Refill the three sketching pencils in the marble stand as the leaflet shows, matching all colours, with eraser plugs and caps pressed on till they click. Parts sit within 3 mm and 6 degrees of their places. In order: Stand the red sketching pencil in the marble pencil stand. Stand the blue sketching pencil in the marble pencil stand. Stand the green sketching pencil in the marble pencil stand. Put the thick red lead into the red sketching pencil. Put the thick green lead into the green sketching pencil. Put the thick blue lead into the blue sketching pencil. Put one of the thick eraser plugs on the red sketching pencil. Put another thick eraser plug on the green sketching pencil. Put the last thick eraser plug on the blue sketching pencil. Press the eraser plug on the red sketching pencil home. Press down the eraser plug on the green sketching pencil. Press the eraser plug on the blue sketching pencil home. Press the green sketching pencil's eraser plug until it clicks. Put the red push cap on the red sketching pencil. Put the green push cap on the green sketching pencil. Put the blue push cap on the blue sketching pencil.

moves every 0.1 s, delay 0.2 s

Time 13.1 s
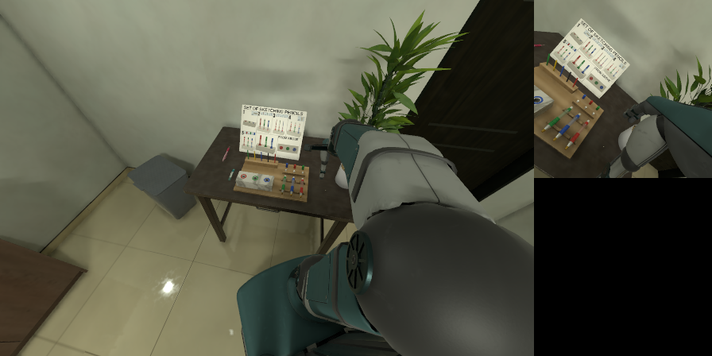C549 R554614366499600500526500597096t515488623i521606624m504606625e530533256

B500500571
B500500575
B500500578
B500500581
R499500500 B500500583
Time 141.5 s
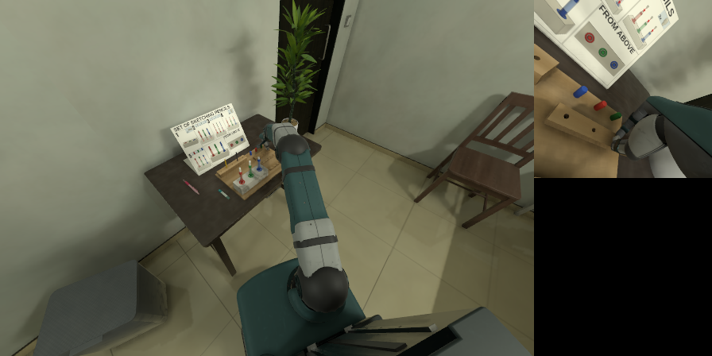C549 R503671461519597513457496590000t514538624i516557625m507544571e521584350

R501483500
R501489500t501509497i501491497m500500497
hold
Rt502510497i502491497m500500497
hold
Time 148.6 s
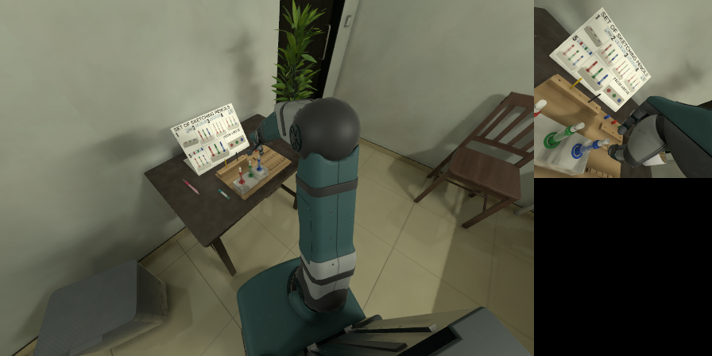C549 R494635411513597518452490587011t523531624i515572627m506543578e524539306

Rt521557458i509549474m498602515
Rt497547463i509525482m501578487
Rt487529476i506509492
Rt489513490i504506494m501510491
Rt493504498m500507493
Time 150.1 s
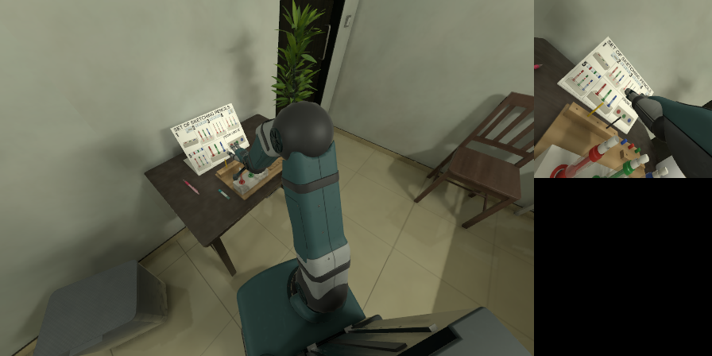C549 R467653401484591539457458580029t555604574i527643597m504653602e514545314

R494517497
R498512499500500501500
R499508499
R500507500
R500508500
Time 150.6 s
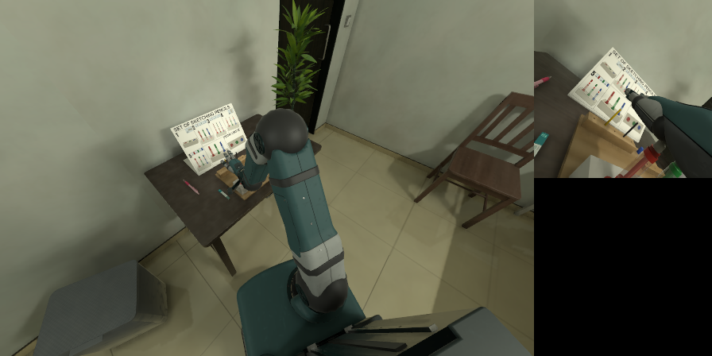C549 R463661399478588542459453578029t555604574i527643597m504653602e509550319

R500509500
R499508500
hold
hold
hold
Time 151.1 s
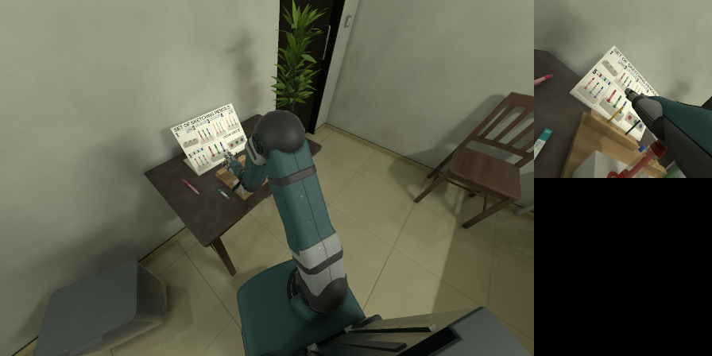C548 R463662400478588541459453578029t555604574i527643597m504653602e508551321

R499496499
R500487501
R507483508501502501500
R515483517501504501500
R523490525501506500500
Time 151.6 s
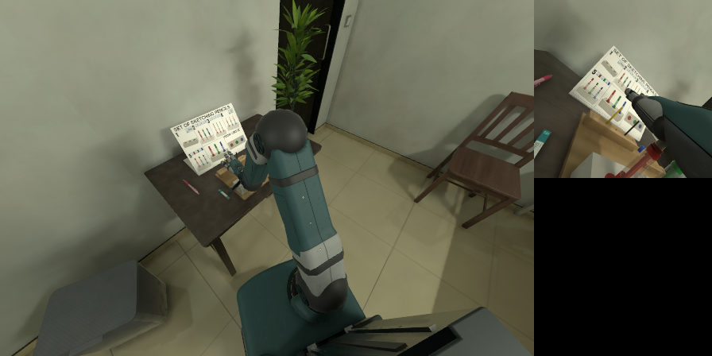C549 R464659400479589541459454579029t555604574i527643597m504653602e511548318

R525498527500507500500
R519506520500505500500
R511512511
R505513504
R502510501
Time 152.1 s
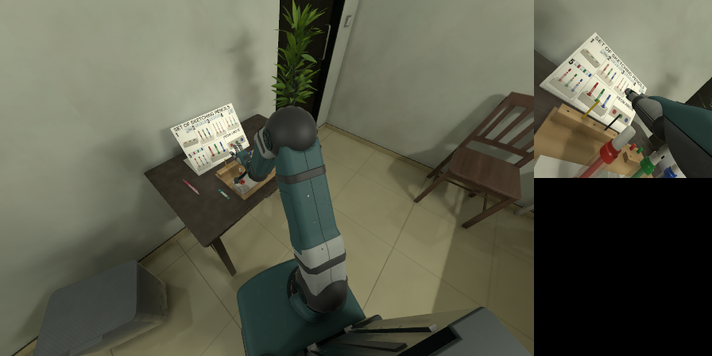C549 R473657410482588543467453582029t555604574i527643597m504653602e514550322

R501508500
R501508500
R500508500
R500509500500500501500
R499509500
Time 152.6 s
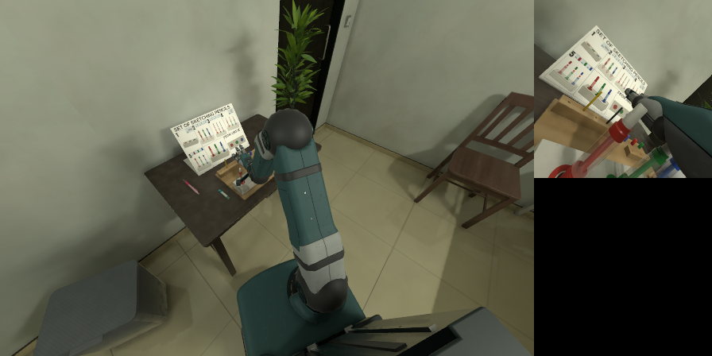C548 R474661411483588544467453582029t555604574i527643597m504653602e513552325

hold
hold
hold
hold
R495508498
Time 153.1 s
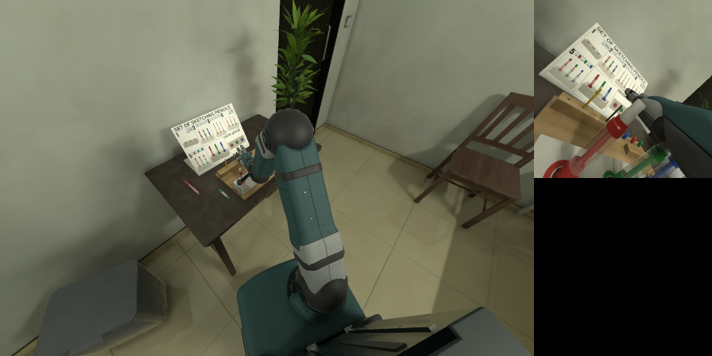C548 R475662412484589543466454582029t555604574i527643597m504653602e513552325

R495505498
R496501498
R496498499
R496496499
R497498499
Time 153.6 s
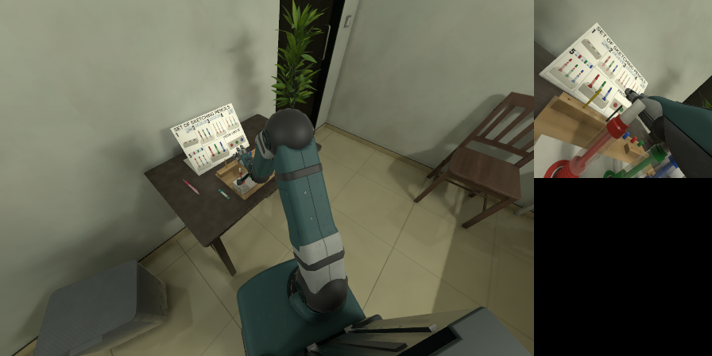C549 R475661411484589543467454582029t555604574i527643597m504653602e513552324

R498502499
R499505500
R500506500500500500500
R500507500
R500509500
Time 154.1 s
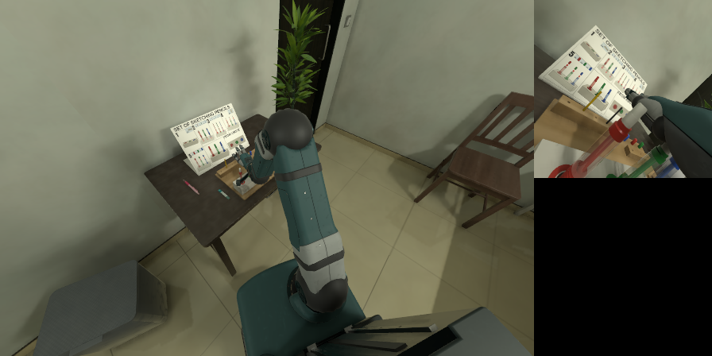C549 R474661411483588544467453582029t555604574i527643597m504653602e513552325

R499509500
hold
hold
hold
R497508499
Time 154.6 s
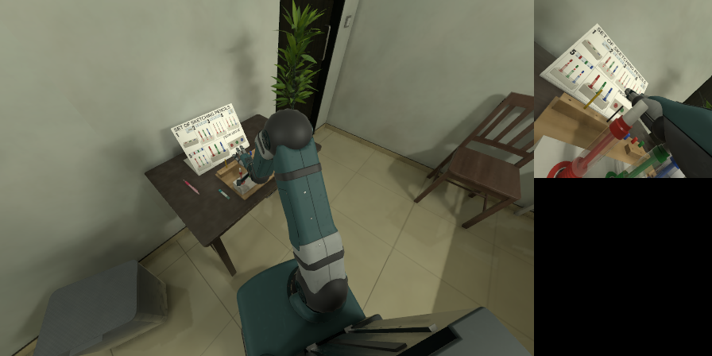C548 R475662412484589543466454582029t555604574i527643597m504653602e513553325

hold
R498506499
R497497499
R498488500
R504484507502502502500
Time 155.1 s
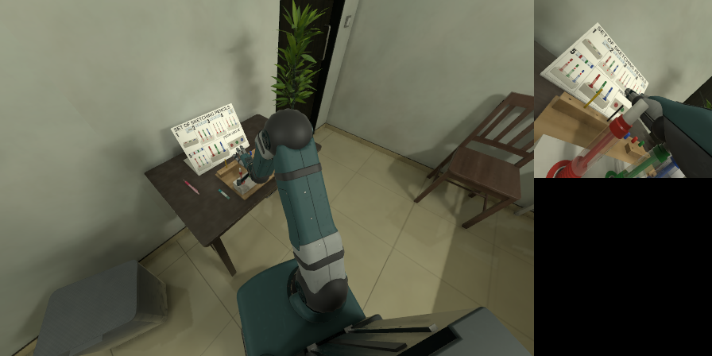C549 R475661411484589542466455583029t555604574i527643597m504653602e513552324

R514484515501504501500
R522490523501506501500
R525497526500506501500
R519506519500505500500
R511512510
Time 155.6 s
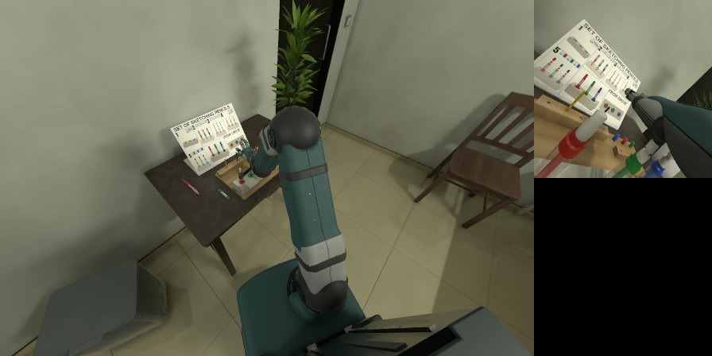C549 R481655418485588545473453584029t555604574i527643597m504653602e517551324

R505513504
R502511501
R501508500
R500507500
R500508500
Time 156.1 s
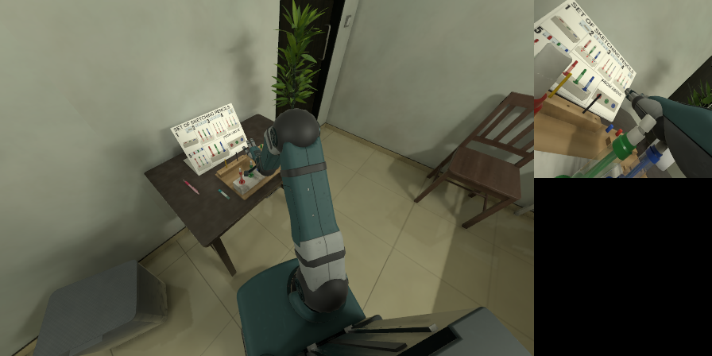C549 R486661422487588545475453585029t555604574i527643597m504653602e517555329

R500510500
hold
hold
hold
hold
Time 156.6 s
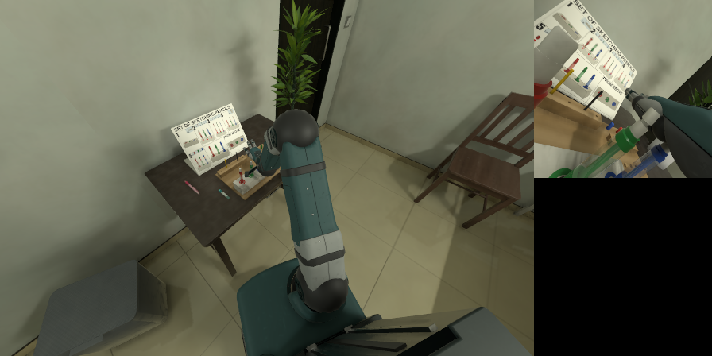C548 R487662423488589544474454585029t555604574i527643597m504653602e518555329

hold
R496503499
R496499499
R496497499
R497497499
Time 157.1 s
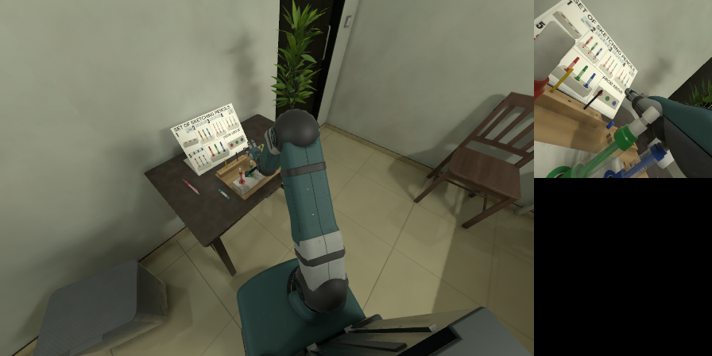C549 R486661423488589544475455585029t555604574i527643597m504653602e518555328

R498500500
R499503500
R499505500
R500506500
R500508500
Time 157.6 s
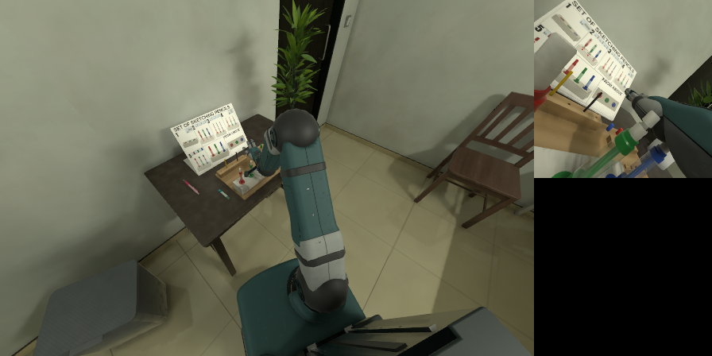C549 R486661422487588545475453585029t555604574i527643597m504653602e517555329

R500509500
R499509500
hold
hold
R498498499
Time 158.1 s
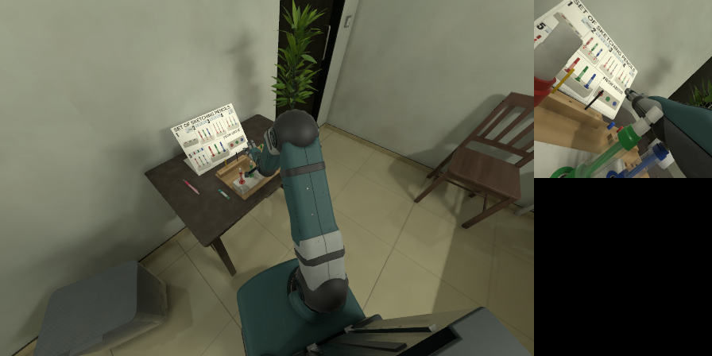C548 R486662423488589544474454585029t555604574i527643597m504653602e517555330

R498489499
R497482500
R498481500
R499488500
hold
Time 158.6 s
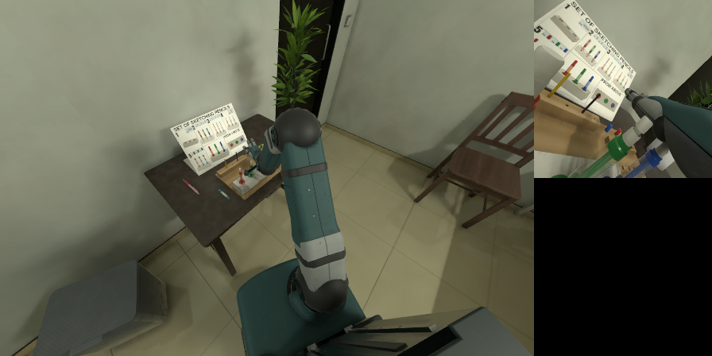C549 R486656423487588545475453585029t555604574i527643597m504653602e518552326

hold
hold
R503507502500502503500
R506513504499504506500
R504515504499503505500
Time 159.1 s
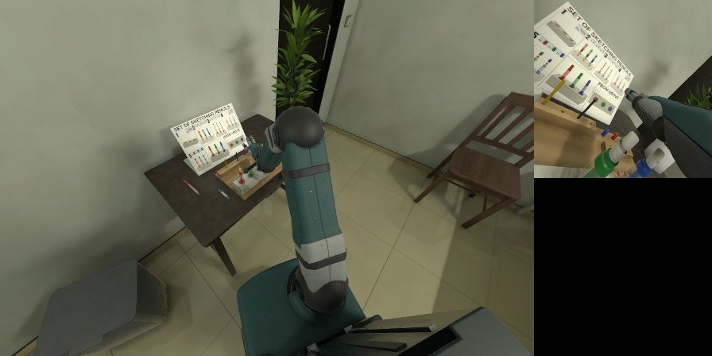C549 R486656423486588545477453585029t555604574i527643597m504653602e518552326

R501512501
R500510500
R500508500
R500509500
R500510499
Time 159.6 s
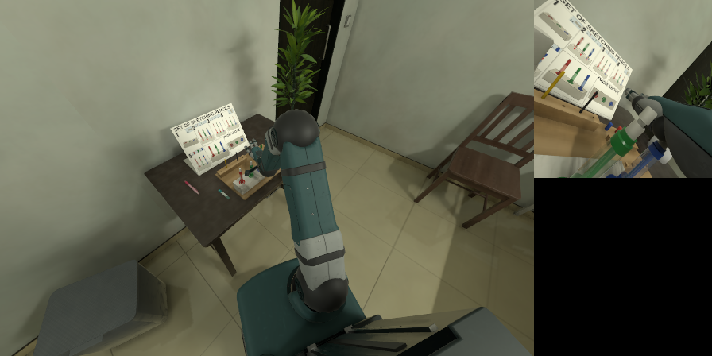C549 R487662424483588545481452586029t555604574i527643597m504653602e518556330

R500511499
hold
hold
hold
R500500500
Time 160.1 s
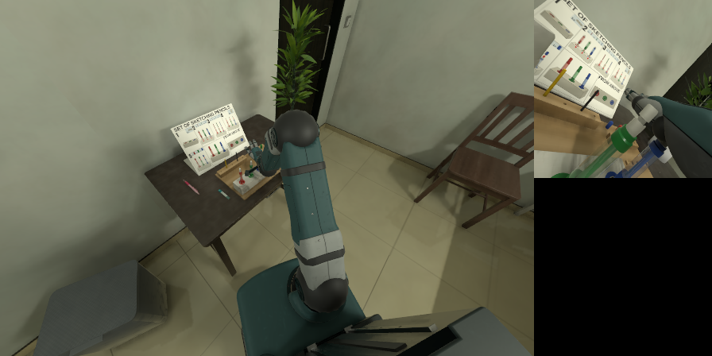C548 R487662424484589544480454587029t555604574i527643597m504653602e518556330

R500490501
R500483502
R500480500
R501487500501500501500
R500495500
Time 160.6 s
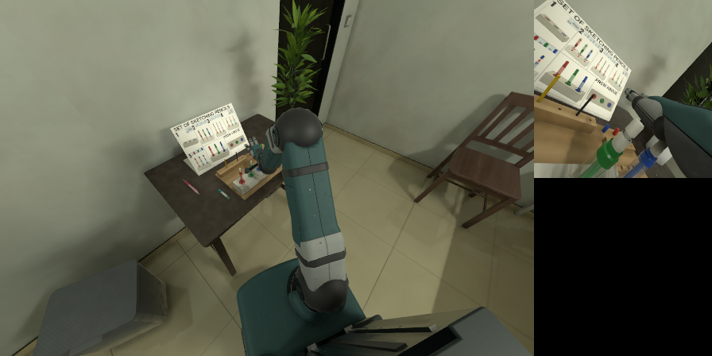C549 R487656424484588544481453586029t555604574i527643597m504653602e519552326

hold
hold
R492500492500498500500
R483500482500496500500
R476499475501494500500
R474501474501494500500
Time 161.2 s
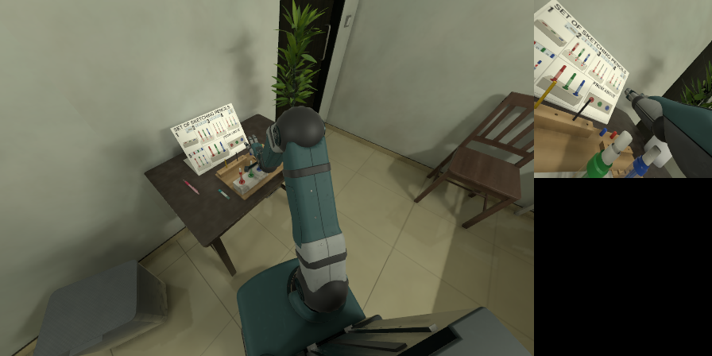C549 R484655420482588544479453586029t555604574i527643597m504653602e518551324

R481509481500495500500
R489515490
R495515496
R497512499
R498509499
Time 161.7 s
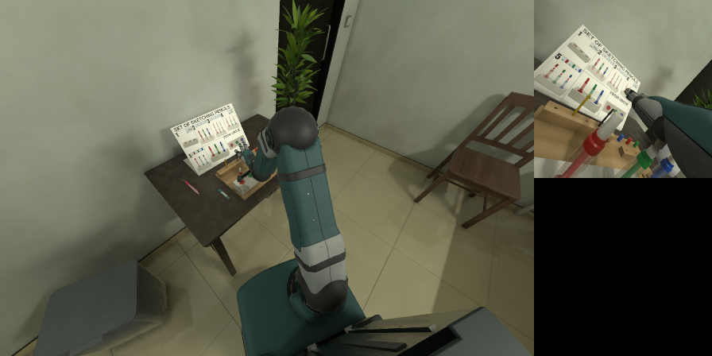C549 R476660412479588544473452584029t555604574i527643597m504653602e514552324

R499509499
R500510500
R500510500
R500510500
hold
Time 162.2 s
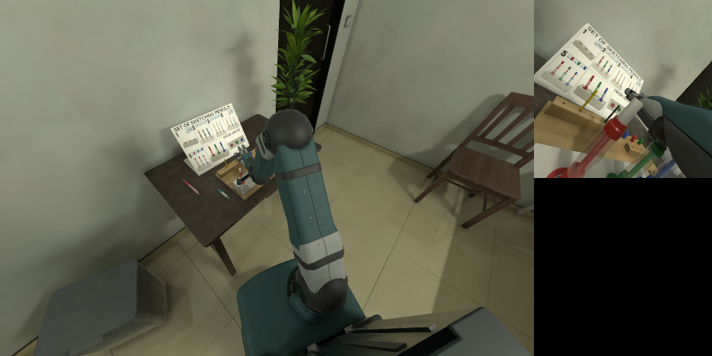C548 R475662412479588543473452584029t555604574i527643597m504653602e513553326

hold
R500500501
R500490501
R500483502
R501480500
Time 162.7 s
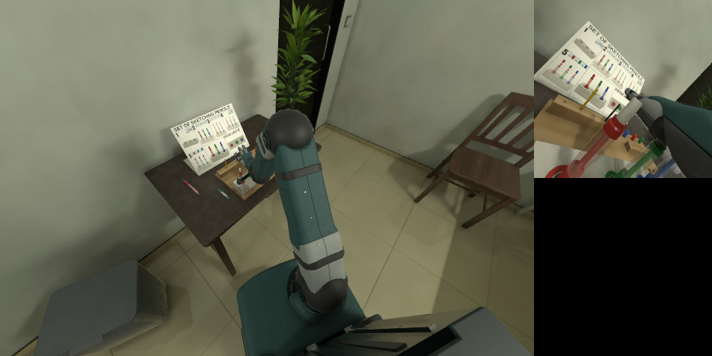C549 R476661412480589542473454584029t555604574i527643597m504653602e514552324

R501487500
R500495500
hold
hold
R500490500
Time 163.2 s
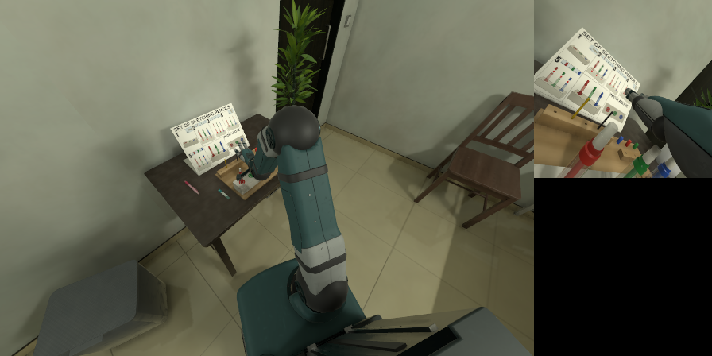C549 R476655412479588544473452584029t555604574i527643597m504653602e515549321

R502481502
R510476511497503499500
R519478521494505498500
R525481529492506497500
R529485532491507497500
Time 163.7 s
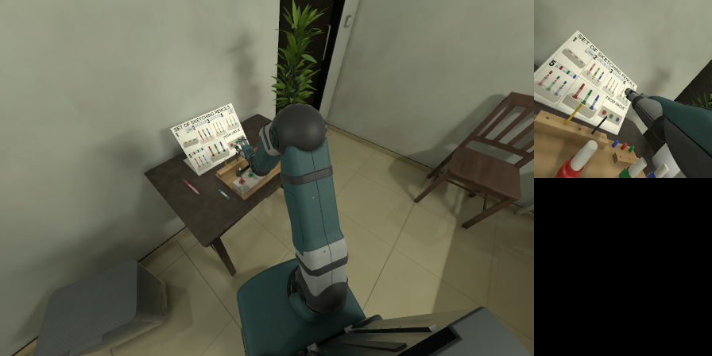C549 R480646416482590541476456586029t555604574i527643597m504653602e519545317

R530486533490507497500
R529487532491506497500
R524489526493505498500
R518493518495504499500
R510496509
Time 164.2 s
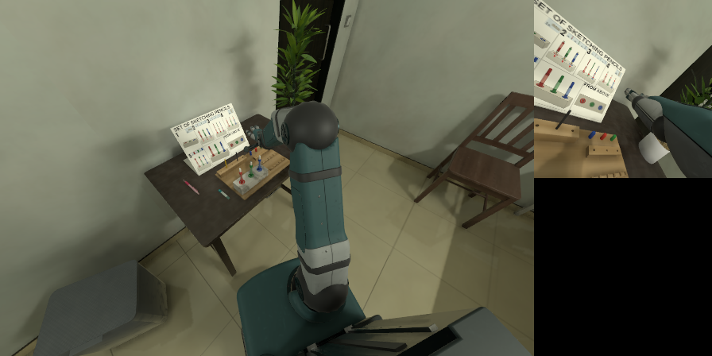C549 R494640432490596527484472595029t555604574i527643597m504653602e523547320

hold
hold
hold
Rt501500500
Rt511492504i498496505m500493507
Rt523467520i494484515m499456523
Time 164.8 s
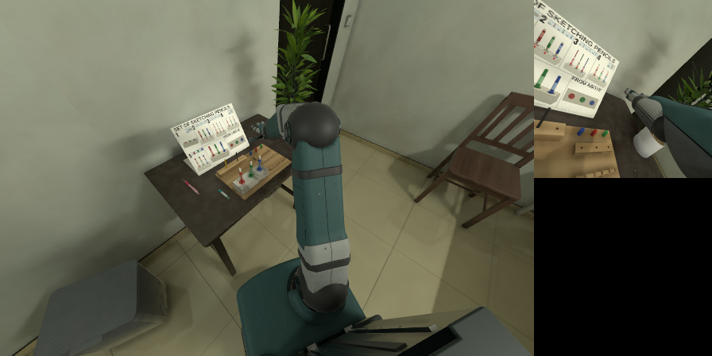C549 R496639434491596525486474595029t556604574i527643597m504653602e524548322

Rt514438538i491474521m500409509
Rt480415545i491473519m502404471
Rt441413531i494477513m503438450
Rt449442513
Rt465470499
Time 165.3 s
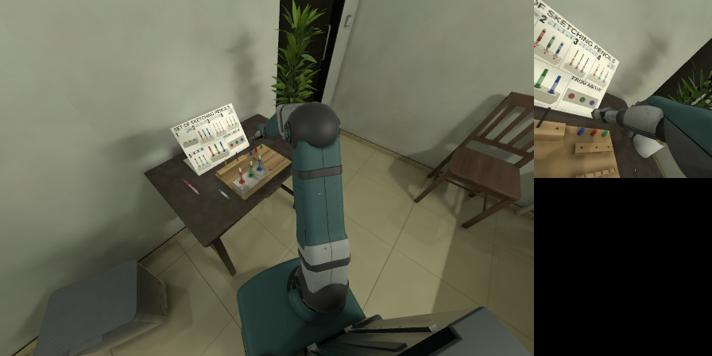C549 R496639434491596525486474595056t538507626i516610622m506545582e524548322

Rt487489497m500499496
R500501502500499499500t493505500i500494502
R498506508500496495500t497514501i500488502
R494513517500492490500t499514501i500485502
R489522528500487485500t499511500i500487500
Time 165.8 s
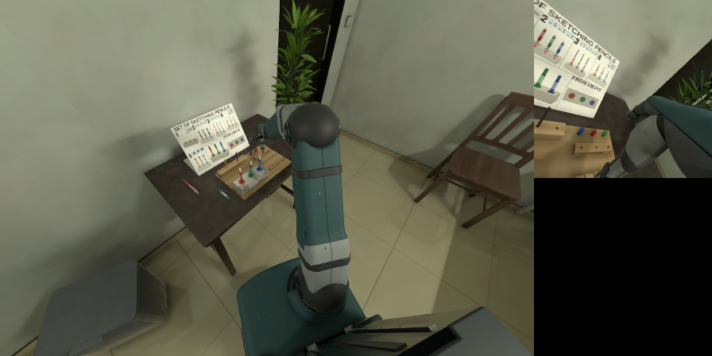C549 R496640435493597525483474595060t516497625i515600625m506543575e523549323

R485528536501483482500t500510499i500490499
R483531539502482481500t500511500i500490500
R483532538502482481500t500512500i500488500
R484532534502482482500t500511500i500488500
R486531528503483484500t500509500i500488500
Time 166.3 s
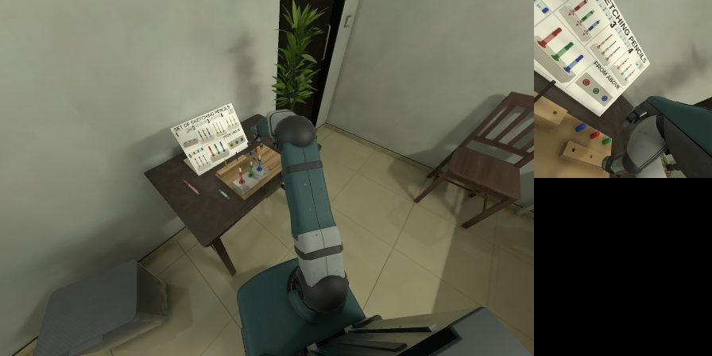C549 R489655455518594528446486583030t515516625i515578626m506543575e518567340

R491526517503488489500t500509500i500495500
R496520506502494495500t500502500i500495500
R499511501501498498500t500504500i500496500
Rt500502499i500496499
Rt500507498i500492498m500500498
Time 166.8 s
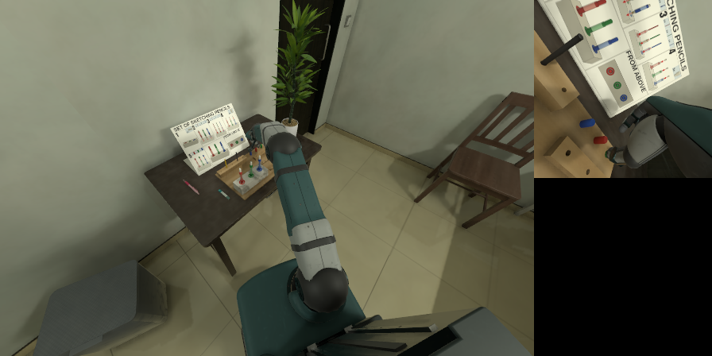C549 R486666461527590533433493574016t515525625i516568626m506543574e514581347

Rt500502500i500498500m500501500
R500501500t500504499i500495499m500500499
R500508500t501507499i501493499m500500497
R500516500t500498501i500502501m500500501
R500518500i499505501
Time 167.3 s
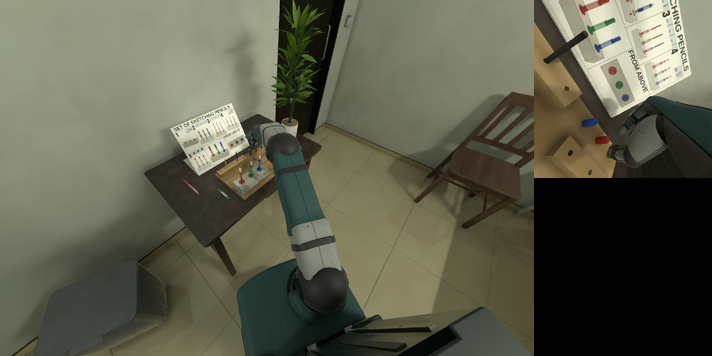C549 R486668461527590533433492574004t516532623i516560624m506543572e514582348

R500514500
R500507500
Rt500499500
hold
hold
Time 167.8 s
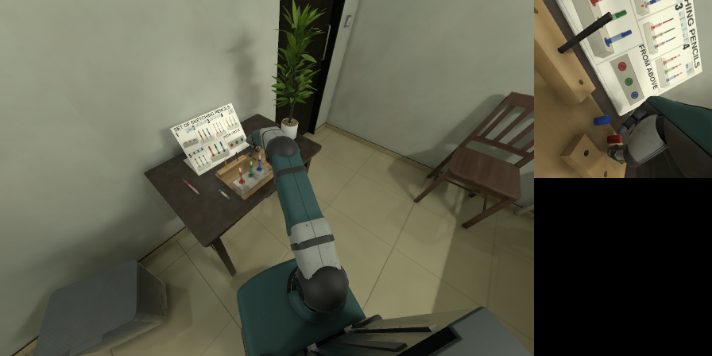C549 R486673461527590533433492574013t515527625i515566625m506544575e514585349

Rt500506500i500496500
hold
Rt500506500i500496500
Rt500505500i501496500
Rt500505500i501496500
Rt500505500i501496500
Rt500501499i499500500
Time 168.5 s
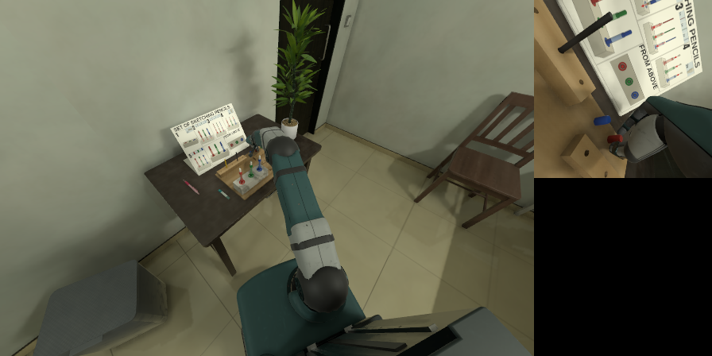C549 R486673461527590533433493574002t515535625i516561625m506544574e514585349

Rt500505498i500496499m500500499
Rt501509497i501492497m500500497
Rt501510497i502490497
R500497500t501510497m500500497
R500493500m500500497
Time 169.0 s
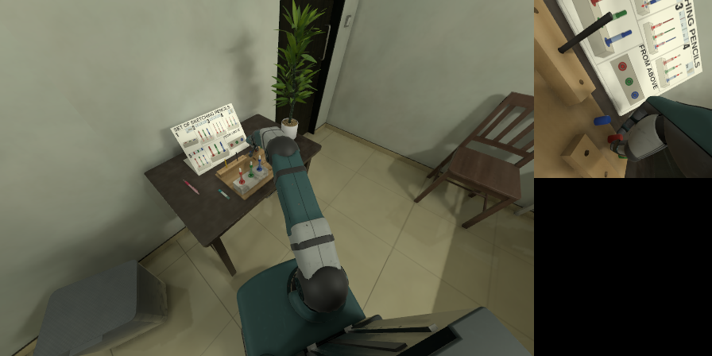C549 R486673461527590533433493574000t515536624i516559625m506544573e514585349

R500488500m500500497
R500485500m500500497
R500487500
R500493500m500500497
hold
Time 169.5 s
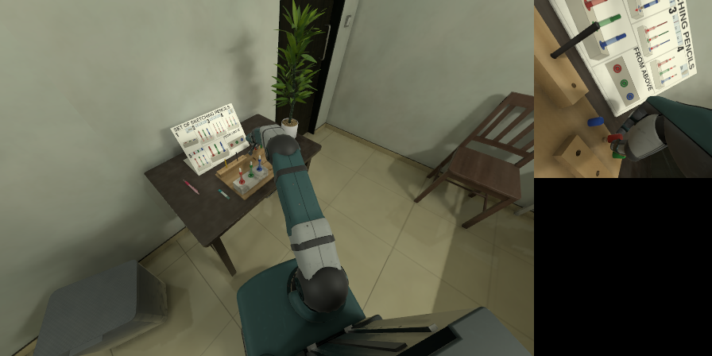C549 R486667461527590534433492574000t515537624i516559625m506544568e514582348

Rm500500497
hold
R499496494i501490497m500500497
R496490485500500501500
R494482474500499501500
